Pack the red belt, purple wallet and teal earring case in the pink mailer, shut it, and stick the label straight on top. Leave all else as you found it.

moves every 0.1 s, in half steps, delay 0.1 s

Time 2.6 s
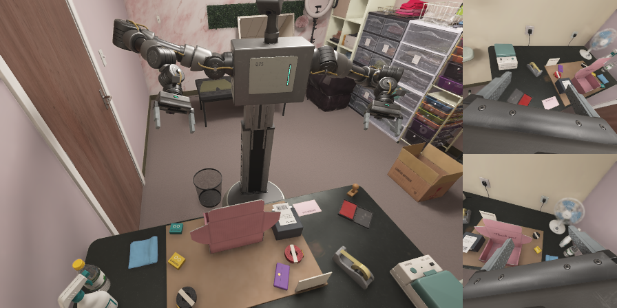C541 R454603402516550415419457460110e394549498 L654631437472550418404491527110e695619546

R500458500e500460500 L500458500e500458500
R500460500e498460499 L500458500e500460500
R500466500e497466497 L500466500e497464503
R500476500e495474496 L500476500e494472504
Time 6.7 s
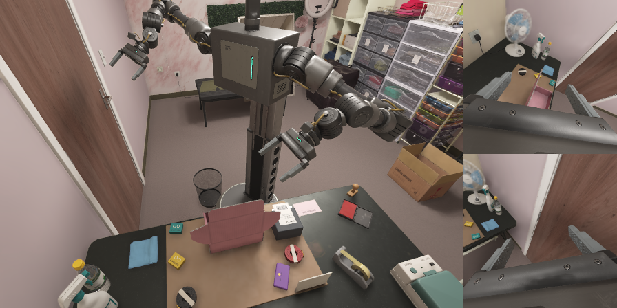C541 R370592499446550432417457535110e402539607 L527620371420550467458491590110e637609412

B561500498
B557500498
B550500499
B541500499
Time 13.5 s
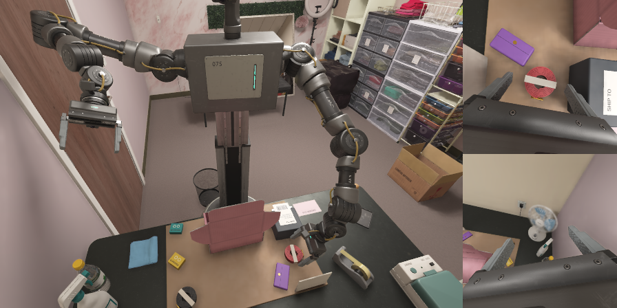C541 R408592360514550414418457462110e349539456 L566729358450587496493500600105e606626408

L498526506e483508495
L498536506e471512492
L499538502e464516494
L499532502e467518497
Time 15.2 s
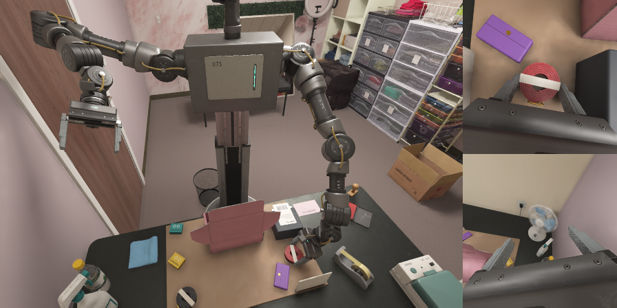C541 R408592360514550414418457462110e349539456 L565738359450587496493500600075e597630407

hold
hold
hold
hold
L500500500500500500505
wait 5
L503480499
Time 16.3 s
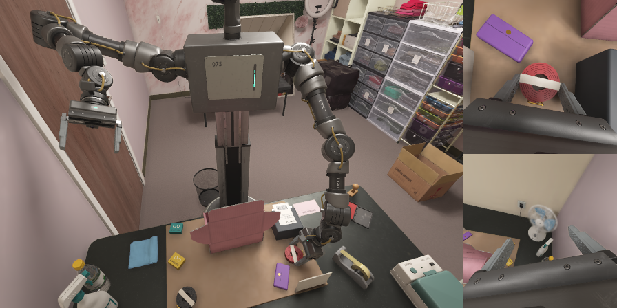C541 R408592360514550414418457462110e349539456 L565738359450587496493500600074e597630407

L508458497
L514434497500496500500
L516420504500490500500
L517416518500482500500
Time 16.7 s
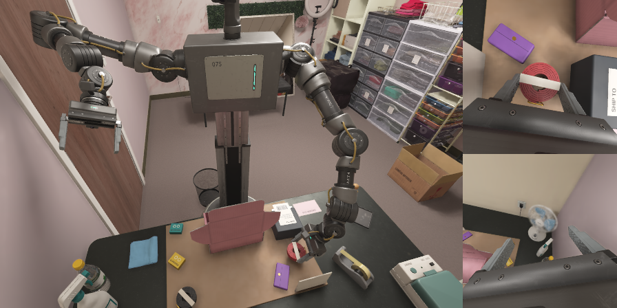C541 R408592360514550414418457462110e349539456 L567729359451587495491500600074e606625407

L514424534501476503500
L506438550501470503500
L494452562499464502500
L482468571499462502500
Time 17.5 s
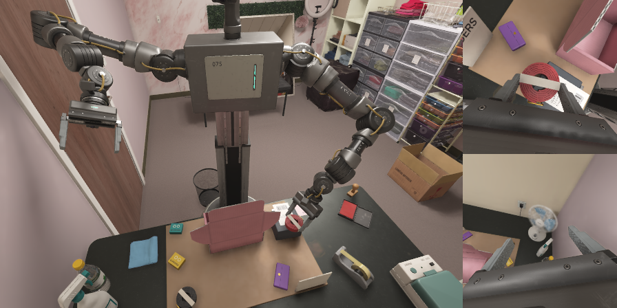C541 R408592360514550414418457462110e349539456 L564710382458587473446500584074e637618431

L453494559500460500500
L441498545499460502500
L432502531499462502500
L425504519500462500500
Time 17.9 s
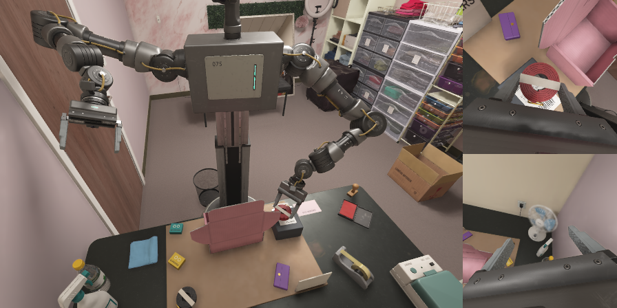C541 R408592360514550414418457462110e349539456 L551709394468587461422500563074e634628437

L421504513500462500500
L422504505500462500500
L423504499500462500500
L425502487498462499500
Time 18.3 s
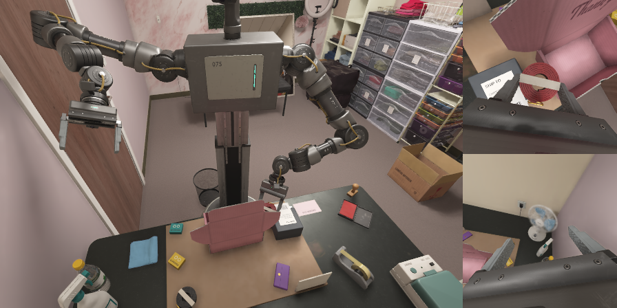C541 R408592360514550414418457462110e349539456 L535710395480587454408499539074e619641435

L426502481498462499500
L425502476501460498500
L425500472500460500500
L429500473500462500500
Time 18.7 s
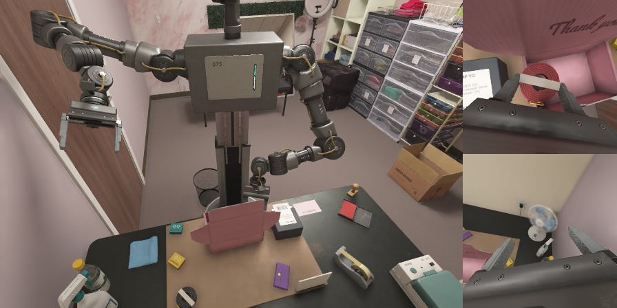C541 R408592360514550414418457462110e349539456 L520711390494587451401500512074e598652434

L429500473498462499500
L432502477500462500500
L438500477500466500500
L451500482500474500500
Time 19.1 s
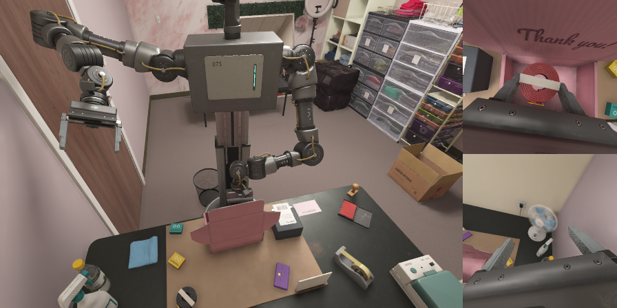C541 R408592360514550414418457462110e349539456 L507711385506587451401500488074e581655430

L464498488498480499500
L481498493
hold
L500500500499500502500
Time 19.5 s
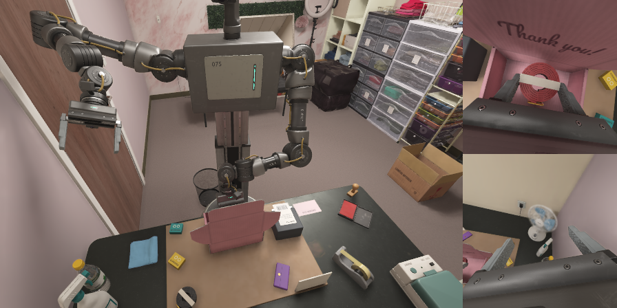C541 R408592360514550414418457462110e349539456 L501711383512587451403500476074e569655428

hold
hold
L501518498
L501540496
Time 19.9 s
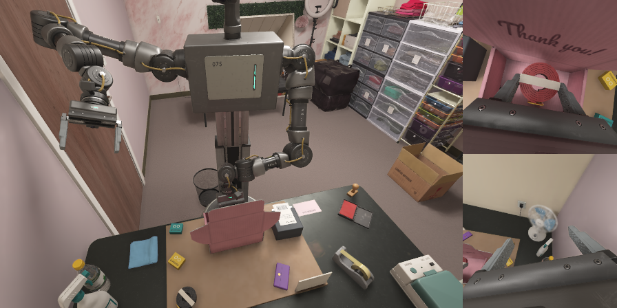C541 R408592360514550414418457462110e349539456 L501711383512586451403500476074e569655428

L502564494
L502578494
L502580494
L502574494
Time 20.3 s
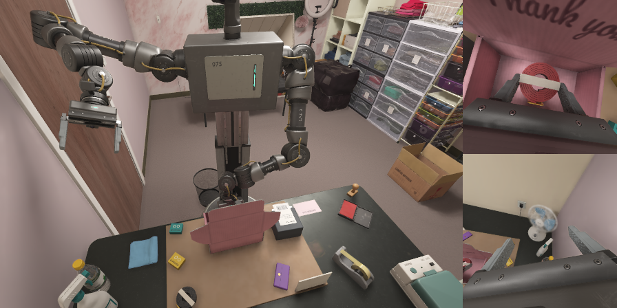C541 R408592360514550414418457462110e349539456 L501727382512586451403500476074e565654427

L501558498
L500540500
L499522502
L502510501500500500520
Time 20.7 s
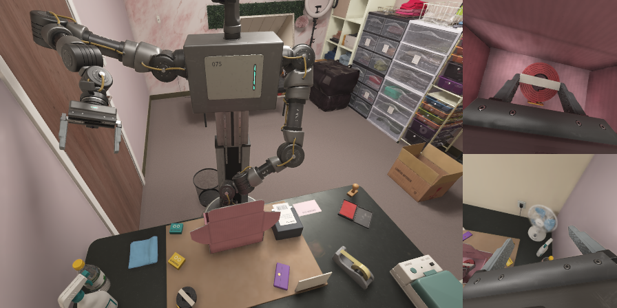C541 R408592360514550414418457462110e349539456 L501737381512586451403500476074e561655428

hold
L500500500
hold
hold
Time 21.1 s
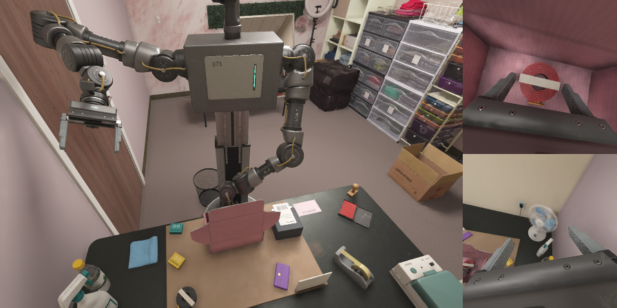C541 R408592360514550414418457462110e349539456 L501737381512586451403500476094e561655428

hold
L501478503
L501456503
L500430504
L501414507500500500497
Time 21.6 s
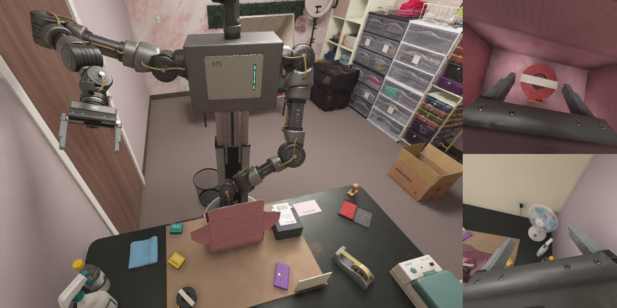C541 R408592360514550414418457462110e349539456 L501731382512586451403500476094e565654427

L514412512
L532420517501502498500
L557440523501506498488
L580458526500508500500
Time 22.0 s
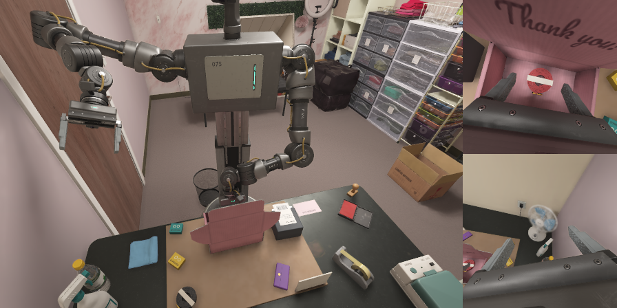C541 R408592360514550414418457462110e349539456 L505714385511587451403500477084e576655430

L596474530502508501500
L603478533503508499500
L607482534501508498500
L606482532500510500500
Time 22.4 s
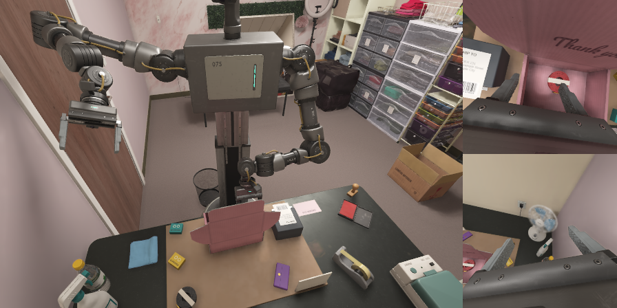C541 R408592360514550414418457462110e349539456 L525708391508587452401500483080e598654438

L605484527500510500500
L601484521501510498500
L590488506503508499500
L578490493502508501500
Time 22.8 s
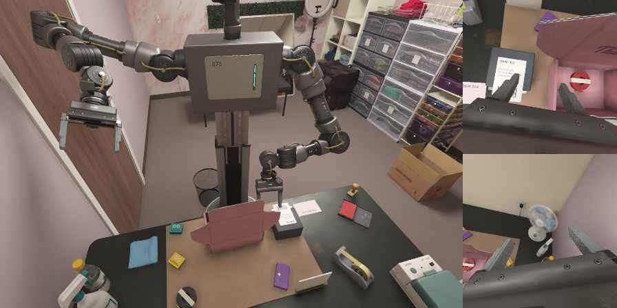C541 R408592360514550414418457462110e349539456 L546704396505587451400500490080e617649451

L565492483500508500500e512518608
L557492471498508499500e475534604
L550496466500508500500e451540577
L551496458500506500500e448530537
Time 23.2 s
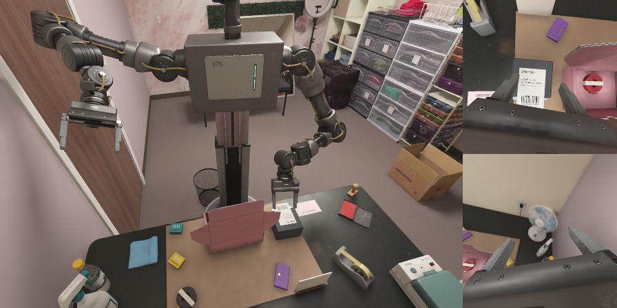C541 R408592360514550414418457462110e349539456 L559703392502588452400500497080e613656472

L549500442501508498500e451524499
L546504424501510498500e462516461
L536504405503512499500e478504426
L527506395502512501500e489492409
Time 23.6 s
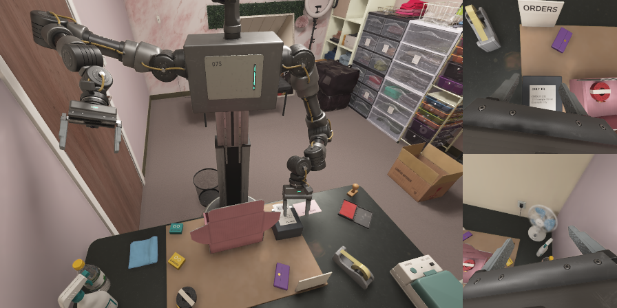C541 R408592360514550414418457462110e349539456 L568703381499588452400500502080e607659470

L516508390502512501500e495484405
L511510392500512500500e496478408
L497516402501514498500e489476414
L479524412501516498500e480480421
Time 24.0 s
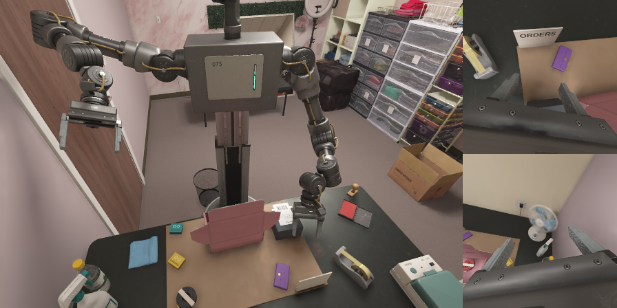C541 R408592360514550414418457462110e349539456 L573705357494588453401500512080e604655446

L455534430500516500500
L434544445500516500500
L418552458500514500500
L414554467500514500500
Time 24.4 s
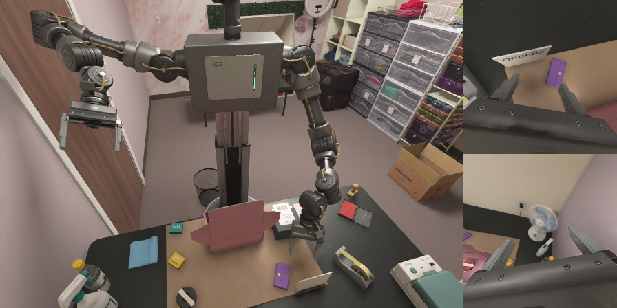C541 R408592360514550414418457462110e349539456 L562713342489589455403500524080e596652432

L425556478500512500500
L441556485500510500500
L467548491500508500500
L486538497
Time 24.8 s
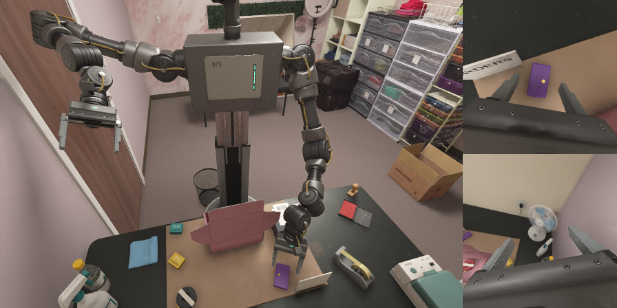C541 R408592360514550414418457462110e349539456 L548725337485589457405500532080e587651425

L500524500
hold
hold
hold
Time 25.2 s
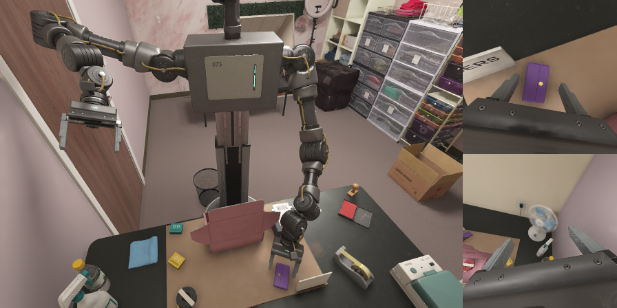C541 R408592360514550414418457462110e349539456 L548729337485589457406500533080e586651425

L500500500
L501504498
L503514497500496500500
L504526495500492500500
L506534496501492498500
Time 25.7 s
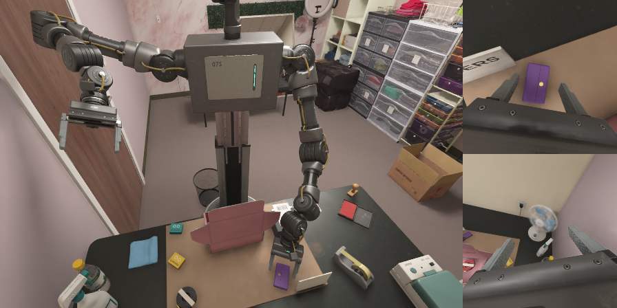C541 R408592360514550414418457462110e349539456 L548731337485589457405500531080e584651424

L504534495
L503526497500498500500
L501518498
hold
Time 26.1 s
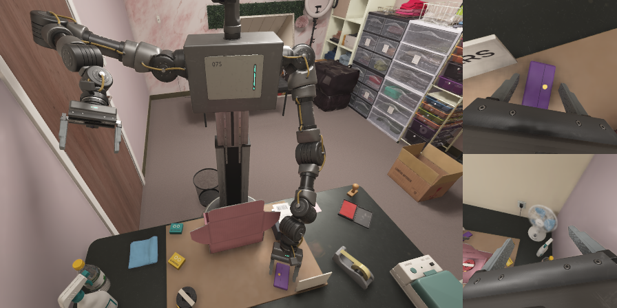C541 R408592360514550414418457462110e349539456 L549737336487589457404500528080e580650421

hold
L502500501500500500470
hold
hold
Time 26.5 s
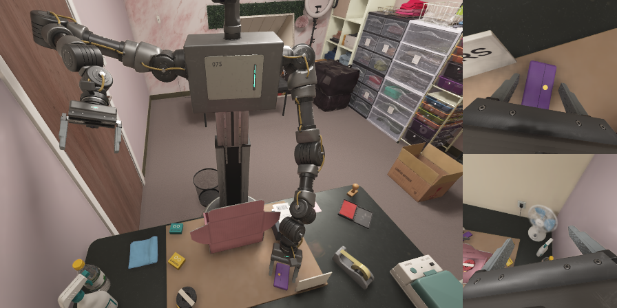C541 R408592360514550414418457462110e349539456 L549738336487589457404500528080e580650421

hold
hold
hold
L500498500500500500497
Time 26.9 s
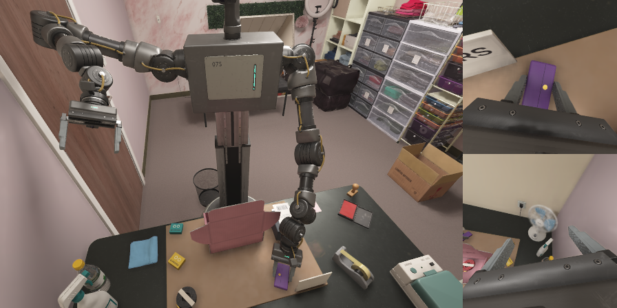C541 R408592360514550414418457462110e349539456 L549738336487589457404500528051e580650421

hold
hold
L500500500500500500496
L500500500500500500509
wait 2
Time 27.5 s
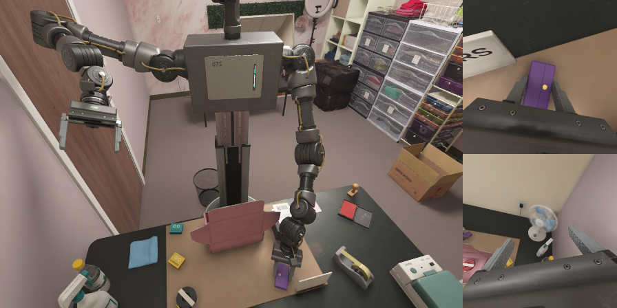C541 R408592360514550414418457462110e349539456 L549738336487589457404500528049e580650421

hold
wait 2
L502480505500500500494
L504456512
L514432519500498500500
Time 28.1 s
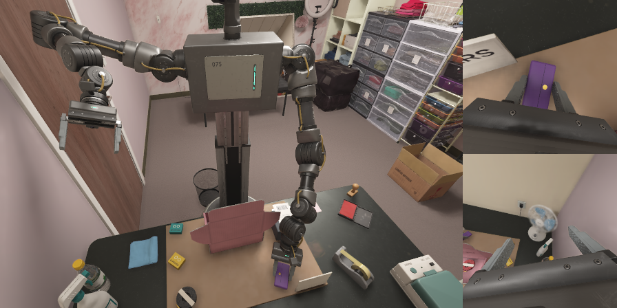C541 R408592360514550414418457462110e349539456 L549735336487589457404500528050e581650422

L526418526500496500500
L544412529500492500500
L556418531500488500500e551510544
L566424535500486500508e543510548
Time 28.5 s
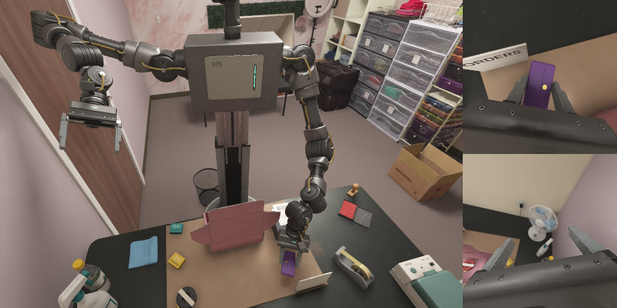C541 R408592360514550414418457462110e349539456 L557716343490589456403500523048e596652432

L568432545500484500500
L557444562500482500500
L541460579502482501500
L522474595502484501500e503528577
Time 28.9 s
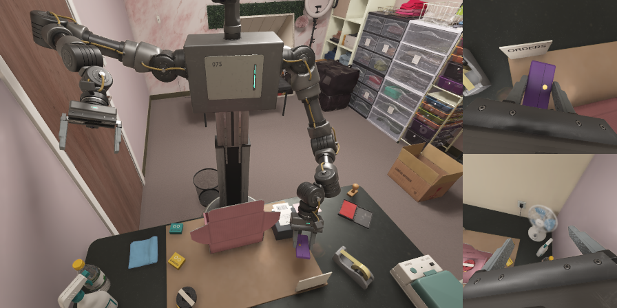C541 R408592360514550414418457462110e349539456 L568704355495589455401500511049e602655445

L507484606502486501500e493530586
L496494613500486500500e487528592
L489496614501486498500e482526592
L477498609503486499500e474524586
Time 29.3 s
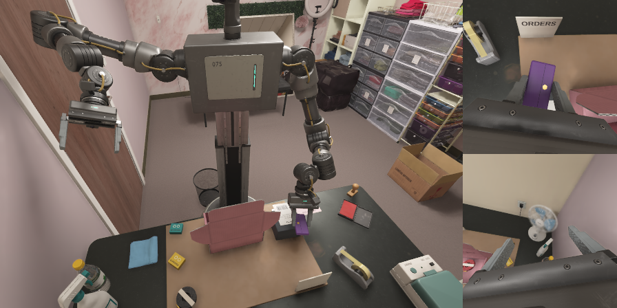C541 R408592360514550414418457462110e349539456 L569702375499589454400500503049e602660458

L465496602502486501500e465518581
L446496586502488501500e466516564
L426496571502488501500e470512537
L409494554500488500500e468510504
